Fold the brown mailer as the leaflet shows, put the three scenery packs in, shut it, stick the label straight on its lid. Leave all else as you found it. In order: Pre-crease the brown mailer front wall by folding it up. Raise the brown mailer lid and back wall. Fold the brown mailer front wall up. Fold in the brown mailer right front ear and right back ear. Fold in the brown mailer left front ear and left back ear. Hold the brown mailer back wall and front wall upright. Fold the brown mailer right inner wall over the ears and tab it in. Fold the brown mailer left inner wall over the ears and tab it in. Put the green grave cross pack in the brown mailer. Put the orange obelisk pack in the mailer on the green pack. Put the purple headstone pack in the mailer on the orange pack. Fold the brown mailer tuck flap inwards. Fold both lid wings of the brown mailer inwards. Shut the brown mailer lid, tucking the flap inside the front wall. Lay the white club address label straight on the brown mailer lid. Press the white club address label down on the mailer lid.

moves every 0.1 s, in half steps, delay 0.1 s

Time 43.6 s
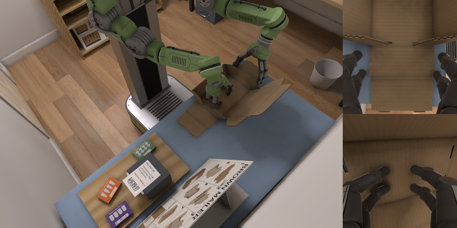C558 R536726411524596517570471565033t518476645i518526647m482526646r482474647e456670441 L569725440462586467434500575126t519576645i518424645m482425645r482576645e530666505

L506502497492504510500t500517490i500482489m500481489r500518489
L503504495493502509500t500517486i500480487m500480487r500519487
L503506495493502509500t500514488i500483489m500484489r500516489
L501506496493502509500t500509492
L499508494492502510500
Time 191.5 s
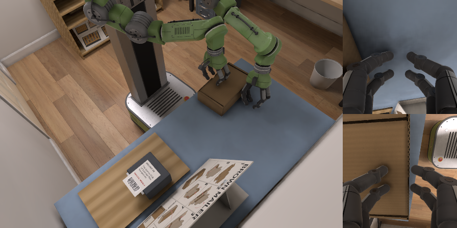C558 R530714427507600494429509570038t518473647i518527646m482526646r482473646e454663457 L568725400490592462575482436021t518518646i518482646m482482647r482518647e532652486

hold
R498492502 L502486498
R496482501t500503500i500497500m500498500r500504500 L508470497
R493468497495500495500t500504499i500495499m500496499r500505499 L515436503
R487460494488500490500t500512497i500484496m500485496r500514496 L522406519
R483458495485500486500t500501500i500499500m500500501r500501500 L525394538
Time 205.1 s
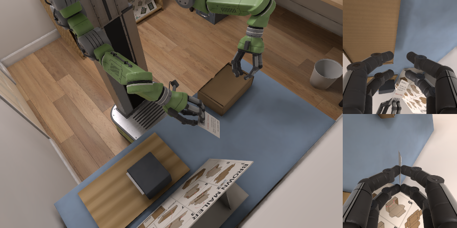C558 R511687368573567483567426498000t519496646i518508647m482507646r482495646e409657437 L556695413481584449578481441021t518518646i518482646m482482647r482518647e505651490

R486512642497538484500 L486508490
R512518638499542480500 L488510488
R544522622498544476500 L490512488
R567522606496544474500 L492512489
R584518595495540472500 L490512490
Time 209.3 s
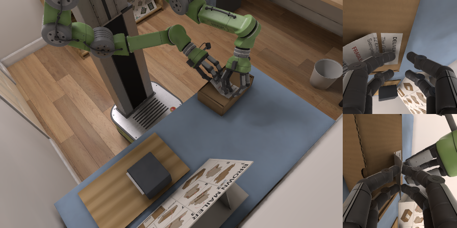C558 R531707422567540438529409472001t519492647i518509647m482509646r482491647e415670445 L546710404482584448579481441018t518518646i518485645m482482647r482518647e500658488

Rt500489499i500508500m500509500r500489499
Rt500489499i500506500m500507501r500489500 Li500492505
Rt500492499r500491500 Li500491505
Rt500495499r500494500
R500500500i500498500m500499500r500498500 Li500490504
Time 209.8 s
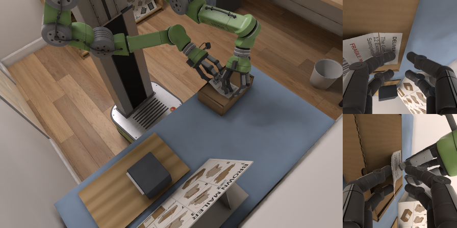C558 R531707423567540437529408472022t519479646i518517647m482517647r482480646e415670445 L546709404482584448579480441018t518518646i518485646m482482647r482518647e500658488

Rt500506499i500493498m500493498r500507499 Li500489504
R498500502t500511498i500488496m500488496r500513497
Rt500512498i500487495m500487495r500515496 Li500489504
R496500503i500491496m500492496 Li500489504
Ri500496499m500496499 Li500489504
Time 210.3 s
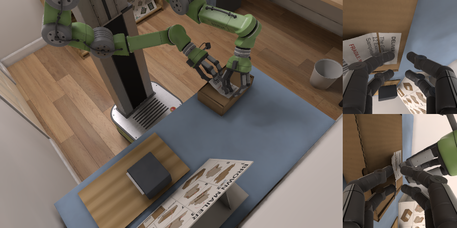C558 R531707422567540437529409472002t519486645i518505643m482505643r482487645e415670445 L546709404482584448579481441019t518518646i518483646m482482647r482518647e500658488

R495498505t500502500i500501502m500501502r500504499
Rt500501500i500503502m500502502r500501499 Li500489504
R495496505i500503502m500503502r500501500
R495496505t500501500
R495498505t500501500i500503502m500503502r500501500
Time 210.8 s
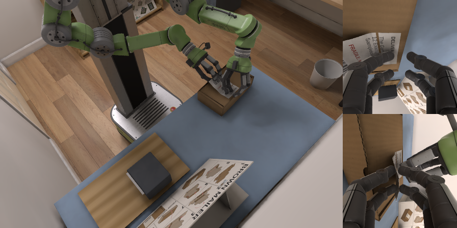C558 R530707423567540438529409472004t519486646i518506644m482506644r482487646e414670445 L546709404482584448579481441020t518518646i518483646m482482647r482518647e501658488

Rr500501500
R497498505 Li500488505
R497498505
R496500503t500496501i500509501m500509501r500497500
R496500503r500496500
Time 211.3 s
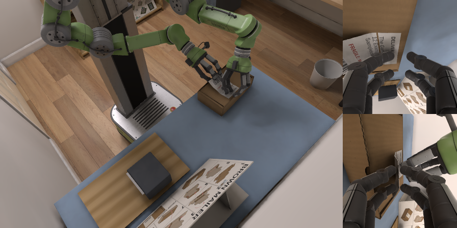C558 R530707424567540438529408472005t519487646i518508646m482509646r482487647e414670445 L546709404482584448578480441019t518518646i518483646m482482647r482518647e500658488

Li500486505
R500500500t500499500m500503500
R500502500
R498502502
Li500485505
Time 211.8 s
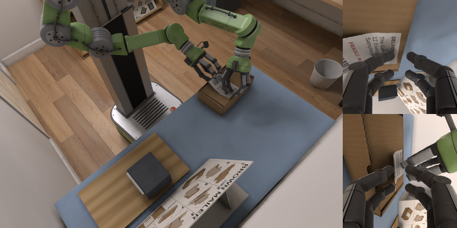C558 R529707425567540438529409472017t519483647i518517647m482517647r482483647e413670445 L546709404482584448578480441019t518518646i518483646m482482647r482518647e500658488

R500500500
R500500500
Li500484504
hold
hold
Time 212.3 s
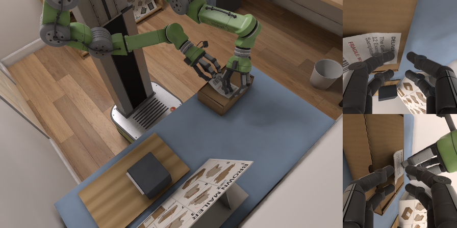C558 R528706425567540438529409472017t519483647i518517647m482517647r482483647e413670445 L546709404482584448578480441019t518518646i518483646m482482647r482518647e500658488

Li500484505
Li500484505
R504502497
hold
R502502498 Li500483505
hold
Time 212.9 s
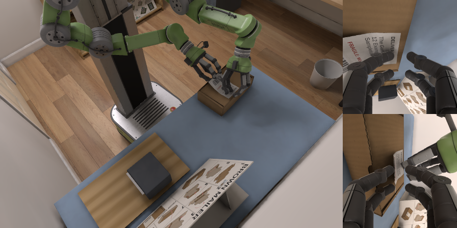C558 R529707425567540438529409472017t519483647i518517647m482517647r482483647e413670445 L546709404482584448578480441020t518518646i518483646m482482647r482518647e501658488

hold
R460490501503500504500t500498500i500502500m500502500r500498500
R416478498508500509500t500494500i500506500m500506500r500494500
R400466475520502521500 Li500483505
R408456449530504533500t500499500i500502500m500502500r500499500 L495522505
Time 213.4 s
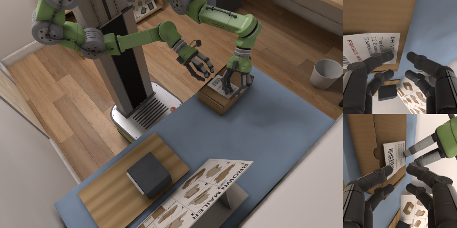C558 R515703423563549440536413466026t519479647i518521647m482521647r482479647e401667442 L546709404482584448578480441020t518518646i518482646m482482647r482518647e501658488

R421452429535504537500t500496500i500505500m500505500r500496500e454468502 L497510505
R429454419532502535500t500494500i500506500m500506500r500494500 L497498505502502500500t500501500i500481505m500499499r500501500
R432454414530500531500 L490488512515502493500m500499500
R436454422527500528500 L483482519530502487500i500483503m500499500
R457470451517500517500 L479488522543504480500i500491501
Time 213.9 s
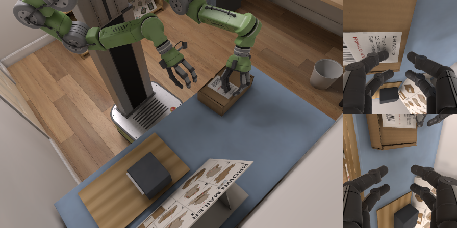C558 R496692403544580458557439445039t519473647i518527647m482527647r482473647e394658444 L545707406486590458577483438037t518519646i518467651m482481647r482518647e499656487

R480486481 L481496522549506477500i500508498
Re522550496 L483504521553506477500i500515496
L485504521551504477500i500515496
L490506514534502486500
L495508507
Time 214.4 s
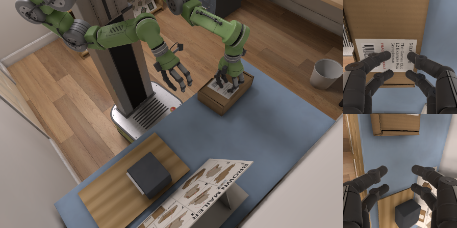C558 R494691401542582461559443443039t519472647i518528647m482528647r482472647e395658445 L542708412502600497572497431024t518519646i518479647m482481647r482519647e497650477

L499518504
L498522502
L498522502
L498518500
L498514500
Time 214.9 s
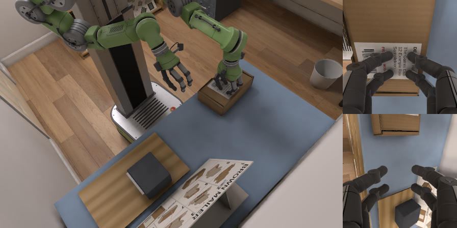C558 R494691401542582460559443443039t519472647i518528647m482528647r482472647e396658445 L542712412502600498572497431023t518519646i518481647m482481647r482518646e497652477

L498516500
Re515540495 L498518500
Re516540497 L498516500r500502500
L498506502i500501500m500501500r500500501
R502502500500500502500 L496496503t500497499i500506498m500506498r500495498
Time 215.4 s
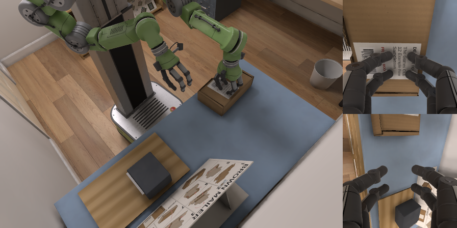C558 R494691401542582460559443443039t519472647i518528647m482528647r482472647e397662444 L542712412502600498572497431023t518519646i518481646m482481646r482518646e497652477

R500500500 L484484515t500493497i500511496m500511496r500489496
L473476529t500500501i500499501m500499501r500502501
Re502510500 L471480544r500505502e485498521
L480492546t500504502e480502536
L491510532
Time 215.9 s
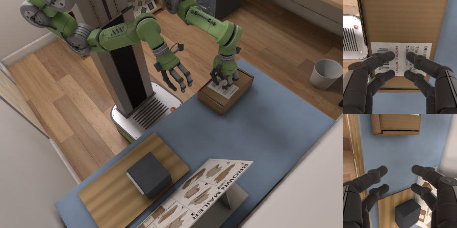C558 R494691401541582461559443443039t519472647i518528647m482528647r482472647e397663444 L537709419502600498572497431021t518518647i518482647m482482647r482518646e492652484

L498522513i500499500m500499500
L500526502
L500520498
L498514500
L496516503
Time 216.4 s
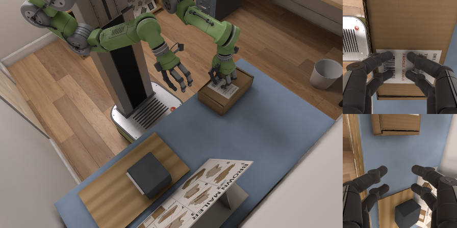C558 R494691401541582461559443443039t519472647i518528647m482528647r482472647e397663444 L537713421502600498572497431022t518518646i518481646m482481646r482518646e492654485

hold
hold
L498506502r500501501
L496494501t500501501
L493484495
